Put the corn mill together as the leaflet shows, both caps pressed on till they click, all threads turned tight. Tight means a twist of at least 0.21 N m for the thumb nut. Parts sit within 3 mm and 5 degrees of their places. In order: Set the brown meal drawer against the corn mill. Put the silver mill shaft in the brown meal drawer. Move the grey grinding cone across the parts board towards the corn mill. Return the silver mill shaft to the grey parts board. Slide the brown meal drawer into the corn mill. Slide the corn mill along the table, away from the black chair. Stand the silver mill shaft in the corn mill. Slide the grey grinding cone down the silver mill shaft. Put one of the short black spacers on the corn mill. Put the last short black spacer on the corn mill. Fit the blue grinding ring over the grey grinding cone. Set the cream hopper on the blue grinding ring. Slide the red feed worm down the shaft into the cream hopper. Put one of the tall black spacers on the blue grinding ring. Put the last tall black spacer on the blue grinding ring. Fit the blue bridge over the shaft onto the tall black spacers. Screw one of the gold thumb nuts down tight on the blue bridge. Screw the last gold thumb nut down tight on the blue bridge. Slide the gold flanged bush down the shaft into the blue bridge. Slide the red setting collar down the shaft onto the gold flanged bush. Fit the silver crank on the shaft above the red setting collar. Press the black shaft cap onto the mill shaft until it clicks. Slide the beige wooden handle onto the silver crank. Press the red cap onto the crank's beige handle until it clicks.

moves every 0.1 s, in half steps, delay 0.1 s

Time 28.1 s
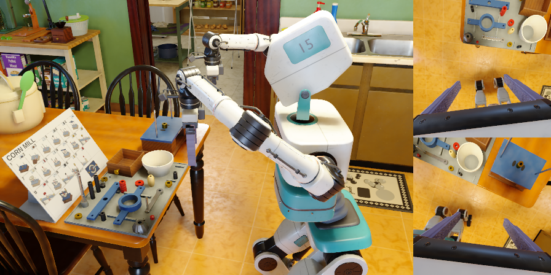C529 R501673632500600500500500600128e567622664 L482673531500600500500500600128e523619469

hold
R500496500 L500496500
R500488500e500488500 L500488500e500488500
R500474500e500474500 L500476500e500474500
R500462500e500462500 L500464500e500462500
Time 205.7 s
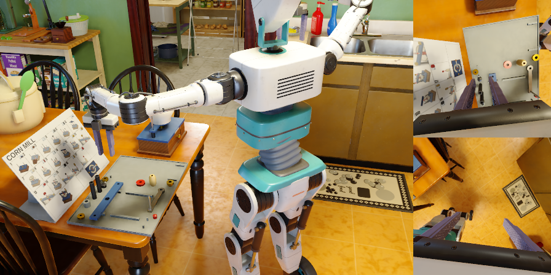C529 R595632710500600500586500551128e655581669 L391708586501600500597499475039e439630529

L468528443499498502500
L477520462
L489510480
hold
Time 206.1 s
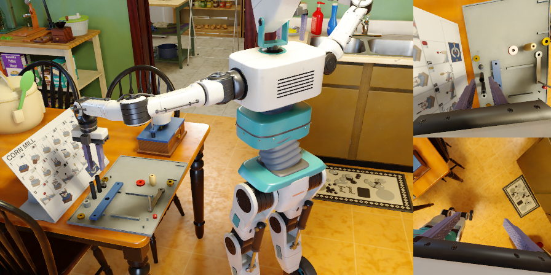C529 R595632710500600500586500551128e655581669 L384714573500600500597500476039e440630527

hold
hold
L499520502
L499540502
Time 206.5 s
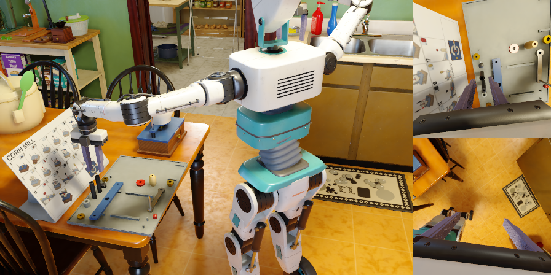C529 R595632710500600500586500551128e655581669 L384715573500600500597500476039e440630526

L500550500
L500548500
L501538498
L502524501
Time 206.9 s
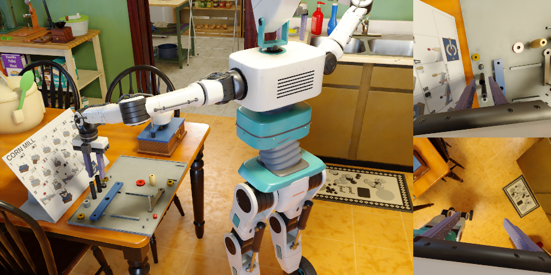C529 R595632710500600500586500551128e655581669 L384724573500600500597500476039e439631529

L500512500
hold
hold
L500500500500500500461
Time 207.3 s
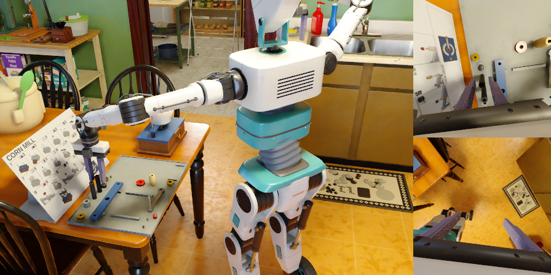C529 R595632710500600500586500551128e655581669 L384728573500600500597500476039e438631530

hold
hold
hold
hold
hold
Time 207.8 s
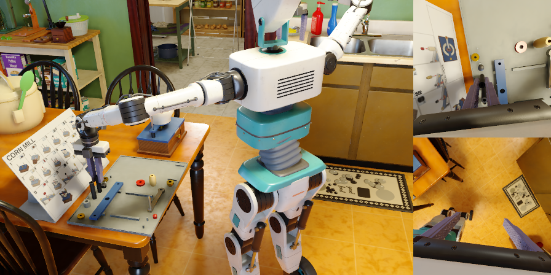C529 R595632710500600500586500551128e655581669 L384728573500600500597500476017e438631530

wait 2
L501476503
L504452506
L514440528
L527440553
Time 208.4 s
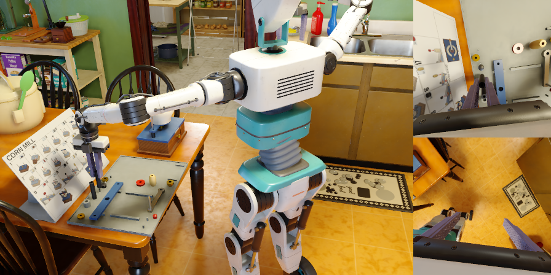C529 R595632710500600500586500551128e655581669 L385721574500600500597500476017e439630528

L537442571
L542446579
L543448582501502498500
L543450582
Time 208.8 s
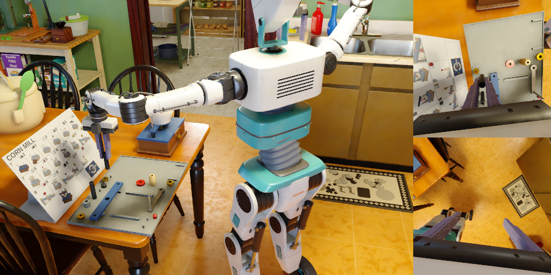C529 R595632710500600500586500551128e655581669 L392709590499600500597501476017e438630530

L543448582
L543448582
L542448584500502500500
Re500500500 L542450584e481492559
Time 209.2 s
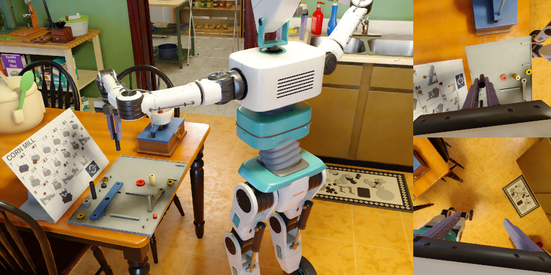C529 R595632710500600500586500551128e655581669 L401697608500600500597500475017e434630538

L543450582e483486564
L543448582
L543448582
L543450582
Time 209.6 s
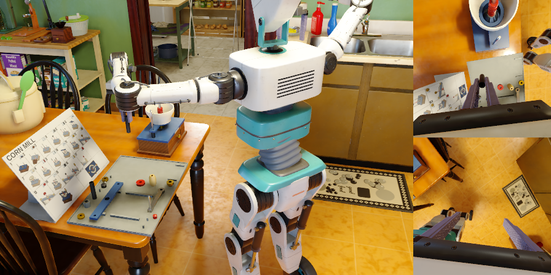C529 R595632710500600500586500551128e655581669 L409687624500600500597500475017e430628552

L542450584500502500500
L542448584
L543448582
L543448582e512468582
